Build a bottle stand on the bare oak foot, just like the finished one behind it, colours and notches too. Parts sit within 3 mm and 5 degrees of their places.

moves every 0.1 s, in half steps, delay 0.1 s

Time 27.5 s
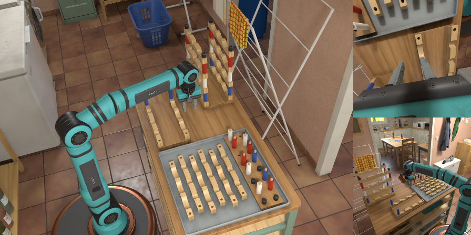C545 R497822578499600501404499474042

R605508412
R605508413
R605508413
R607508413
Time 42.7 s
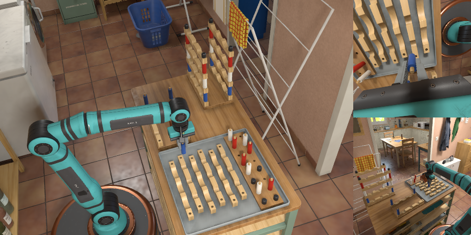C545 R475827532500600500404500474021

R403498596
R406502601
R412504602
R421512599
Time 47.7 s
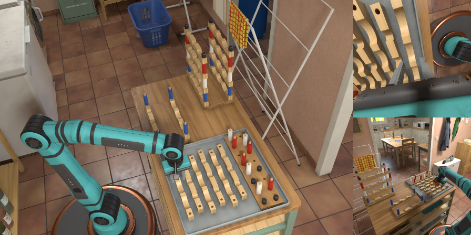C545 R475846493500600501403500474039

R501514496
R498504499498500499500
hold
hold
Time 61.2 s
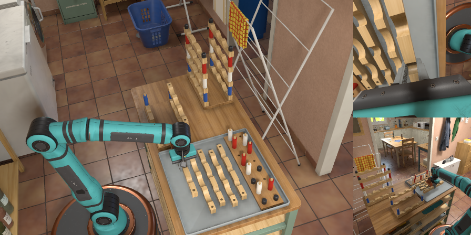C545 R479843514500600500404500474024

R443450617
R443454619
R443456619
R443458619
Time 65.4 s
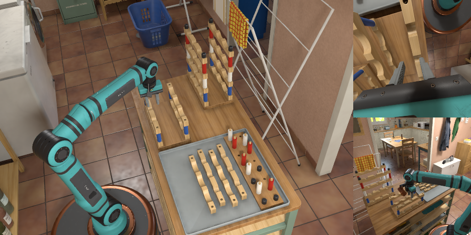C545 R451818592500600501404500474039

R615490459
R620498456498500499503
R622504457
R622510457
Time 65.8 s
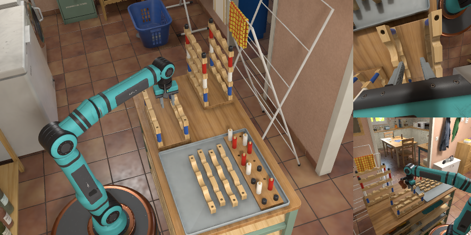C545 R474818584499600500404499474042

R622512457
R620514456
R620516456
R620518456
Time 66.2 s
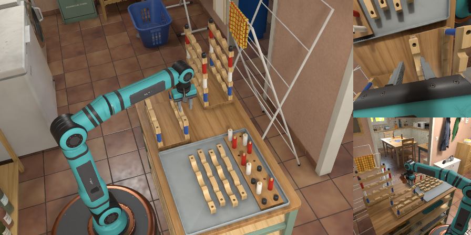C545 R495820576499600500404499474042

R620518456
R620520456
R620520456
R620522456
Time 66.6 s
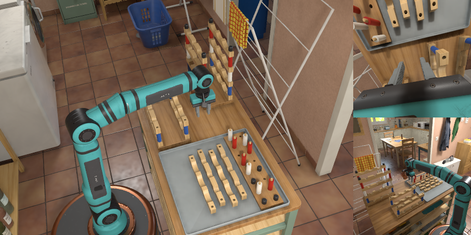C545 R513824570499600500404499474042

R617524457
R613528458
R597534462
R576540471
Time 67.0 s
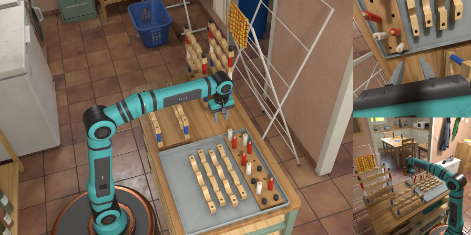C545 R533829563499600500404499474042

R546544482
R524540490
R508526494
hold
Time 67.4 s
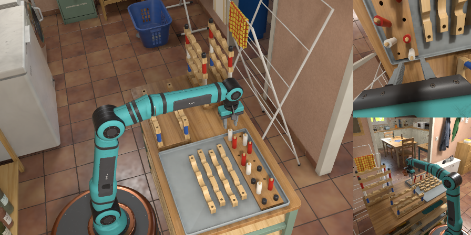C545 R540836561500600500404500474042

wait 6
R497496497
hold
hold
R496512499
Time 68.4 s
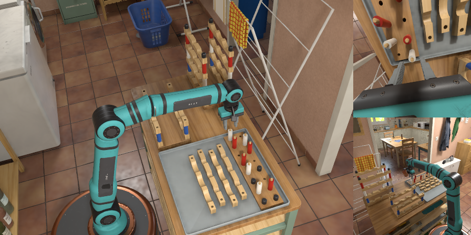C545 R540836561500600500404500474042

R496526499
R498546499
R499554498
R499552498
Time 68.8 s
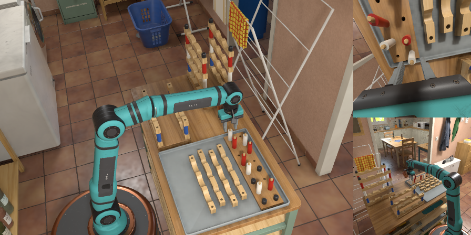C545 R539843561500600500404500474042

R499540498
R497522497
hold
hold
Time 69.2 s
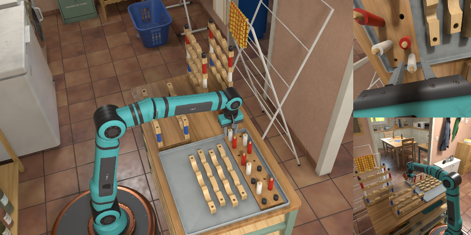C545 R539849561500600500404500474042

R498498499500500500460
R498498499500500500460
R498498499500500500466
hold
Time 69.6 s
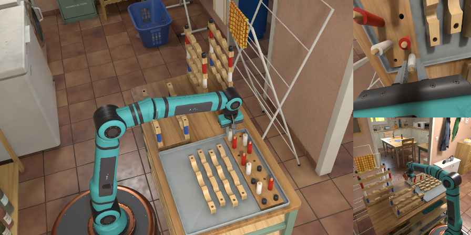C545 R539849561500600500404500474021

R499494498
R499480498
R496462499
R489442503
R478430513
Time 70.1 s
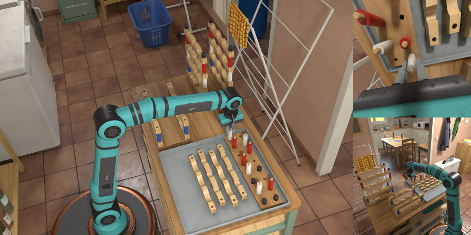C545 R539845561500600500404500474021

R456428525
R433430540
R415438554
R406442563
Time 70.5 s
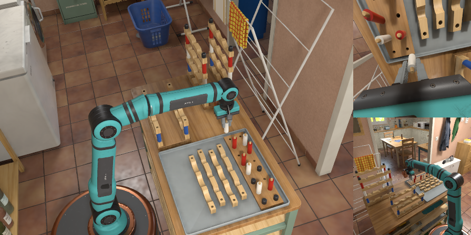C545 R531834566500600500404500474021

R402448569
R404450571
R403452573
R407452576
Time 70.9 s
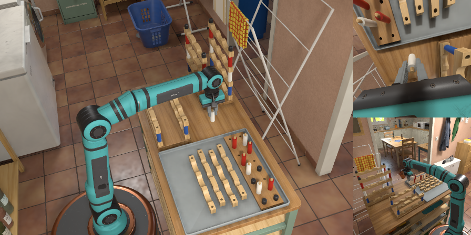C545 R515825578500600499404500474021

R408454580
R411456583
R412456586
R414458588
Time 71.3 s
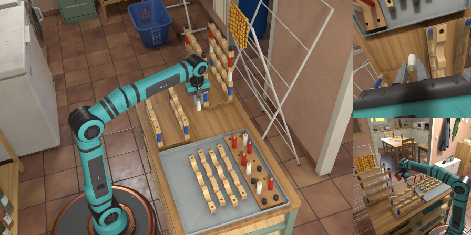C545 R500818592500600499404500474021

R417458591
R418460594502500501500
R422462597
R423466599
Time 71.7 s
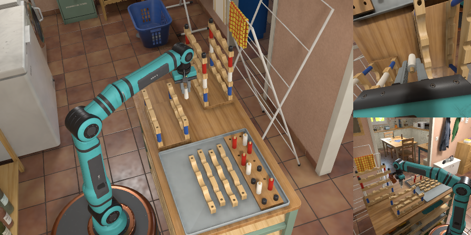C545 R486811608500600500404500474021

R427470602
R430476603
R436484597
R446494583
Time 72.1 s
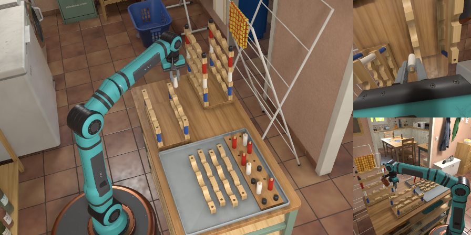C545 R473806626500600500404500474021

R463508560
R478518535
R488516515
hold
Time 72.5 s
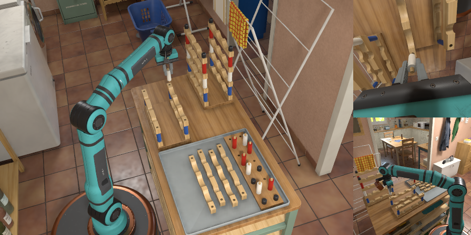C545 R467808636500600500404500474021

hold
hold
R498506499
R499516498
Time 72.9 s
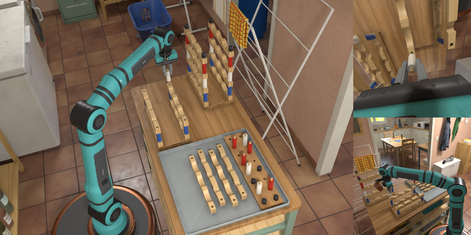C545 R467810637500600500404500474021

R499524498
R499522498
R499518498
R498516499
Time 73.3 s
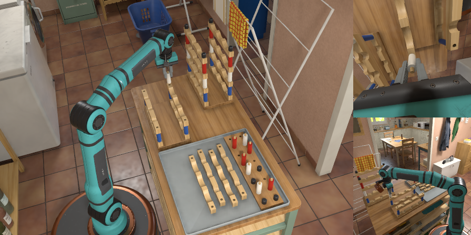C545 R467813637500600500404500474021

R499514498
R499512498
R497510497
R496508499
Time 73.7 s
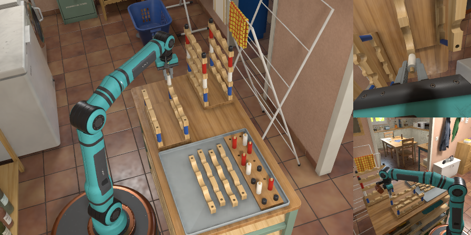C545 R467816637500600500404500474021

hold
R498502499
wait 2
R499500498500500500521
R499494498
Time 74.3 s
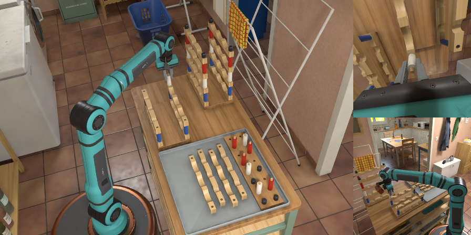C545 R467817637500600500404500474027

R497478497
R497456497
R497432497
R502418494
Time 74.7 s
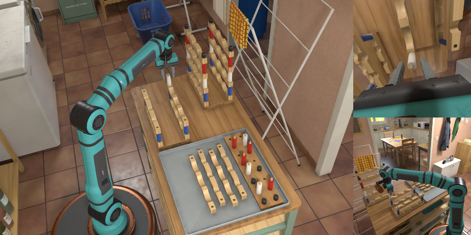C545 R467809637500600500404500474042

R510424480
R521440462
R539464434
R553480413
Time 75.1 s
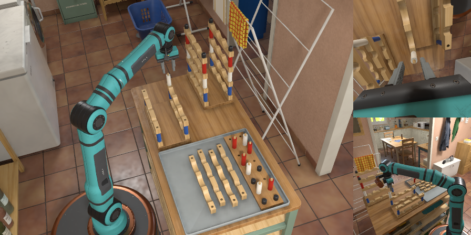C545 R470800631500600500404500474042

R565496398
R571508393
R575520392
R578526395
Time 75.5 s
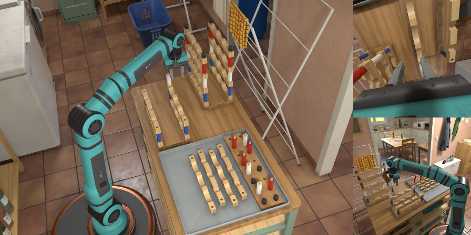C545 R483801614500600500404500474042

R580528395
R583530400
R584532403
R586534403
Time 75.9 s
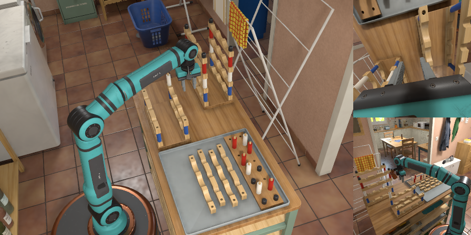C545 R499808595499600501404500474042

R590536406
R591536409
R595536412
R596536414
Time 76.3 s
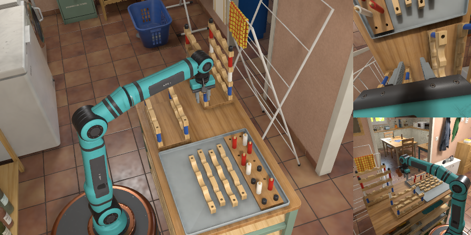C545 R513813581499600501404500474042

R599538417
R598538421
R601538424
R603538426
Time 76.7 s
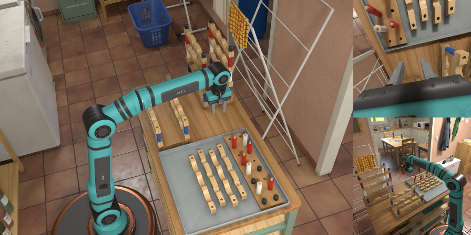C545 R531820567500600500404500474042

R604542429
R602544430
R594546438
R583548448
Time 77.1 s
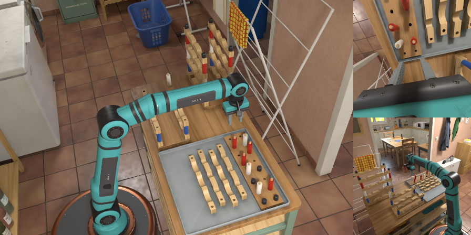C545 R549828556499600500403500474042

R555548465
R531542479
R510526492
R501510496
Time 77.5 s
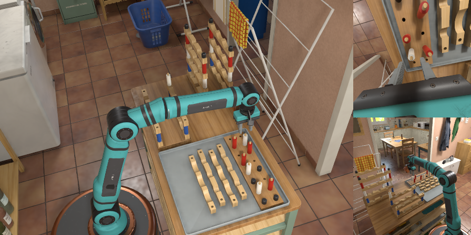C545 R556836551500600500404500474042

R499502498
hold
hold
R498510499
R498526499
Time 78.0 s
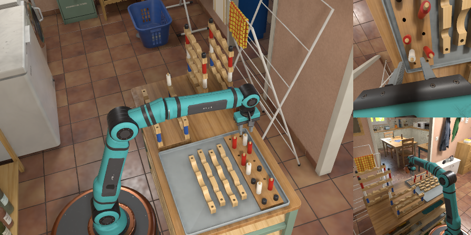C545 R556837551500600500404500474042

R498546499
R499554498
R499552498
R499540498
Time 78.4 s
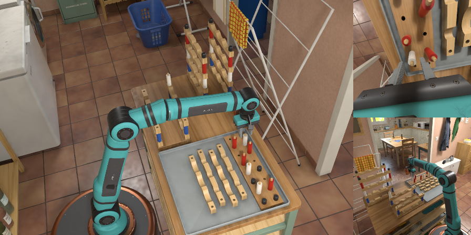C545 R557845551500600500404500474042

R498524499
hold
hold
R497496497501502498460
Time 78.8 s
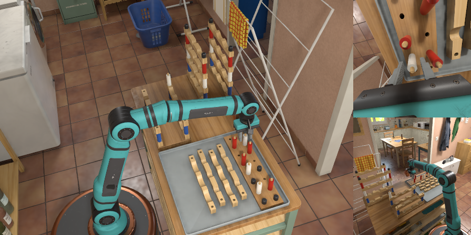C545 R557849551500600500404500474042

R497496497501502498460
R497496497500500500470
hold
R500494500
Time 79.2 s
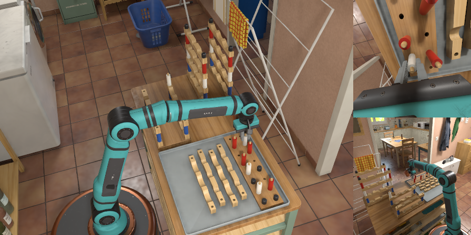C545 R556849551500600500403500474021

R498480499
R496458499
R489430503
R478406511
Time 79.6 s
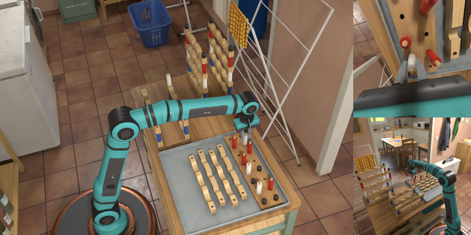C545 R556843551500600500403500474021

R458398524
R436398537
R419410548
R406422555
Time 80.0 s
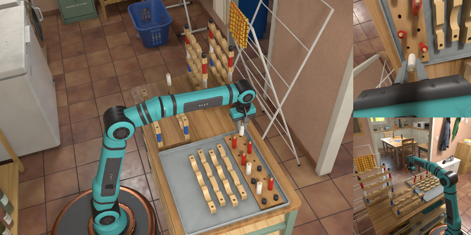C545 R547827557500600500403500474021

R398438562
R394448563502500501500
R390456563
R387462565
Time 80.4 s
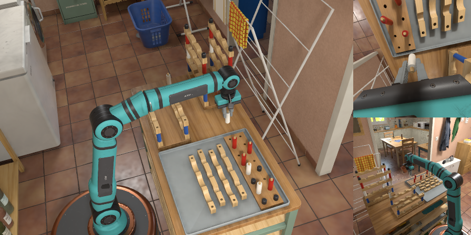C545 R529817568500600500403500474021

R387468567
R386472569
R386476569
R386476569
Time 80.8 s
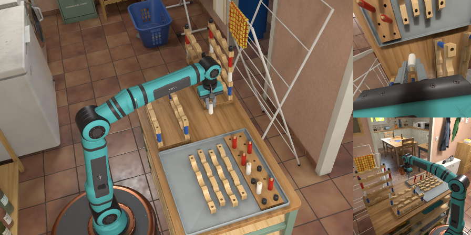C545 R512813579501600500403501474021

R387478567
R387478567
R384478568
R384478568
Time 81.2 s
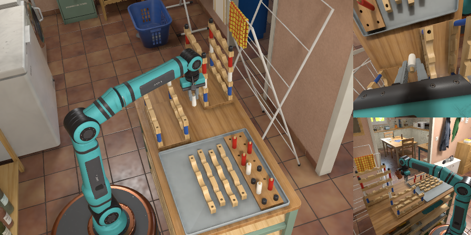C545 R493810591501600500403501474021

R384480568
R386480569
R386480569
R386480569
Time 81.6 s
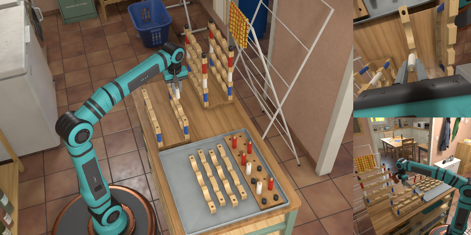C545 R474806603501600500403500474021

R384484568
R384486570
R384490570
R386494569
